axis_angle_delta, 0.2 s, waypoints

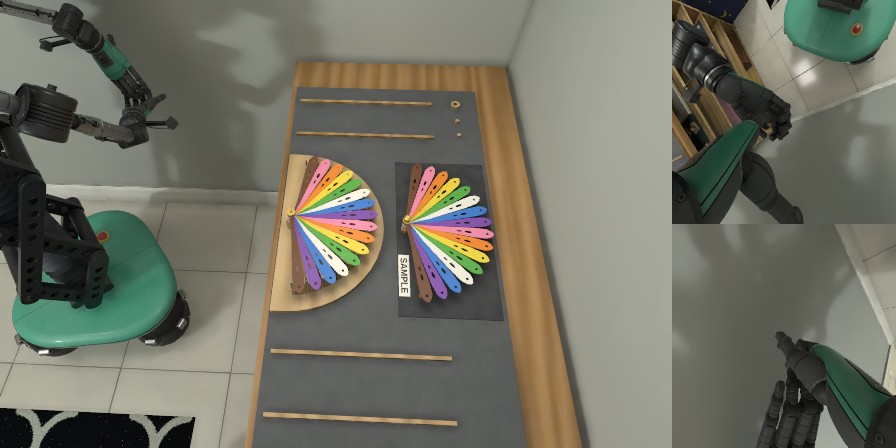R 425 113 831, 36 82 45, 16 42 -90, 0, tips 65 96 80, 23 80 105, 4 84 111, -14 79 106, -32 69 91. L 416 164 844, 54 54 -65, 8 73 68, 96, tips 15 36 106, 23 -130 107, 3 -130 108, -13 -131 104, -31 -125 83. Base. Camera 264 -1074 1768, 30 43 -85, 81 -58 -1

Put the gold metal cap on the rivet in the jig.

right position: 0.0 0.0 0.5; rotation: 0.01 0.52 0.86 0.4; thumb: 0.0 0.0 0.0; index: 0.0 0.0 0.0; middle: 0.0 0.0 0.0; ring: 0.0 0.0 0.0; little: 0.0 0.0 0.1
left position: 0.0 0.0 0.4; rotation: 0.04 0.99 -0.10 0.5; thumb: 0.0 0.0 0.0; index: -2.3 0.3 -0.3; middle: 2.2 0.3 0.0; ring: 0.1 0.0 0.0; little: 0.1 0.0 0.0
base: 0.0 -0.1 0.0
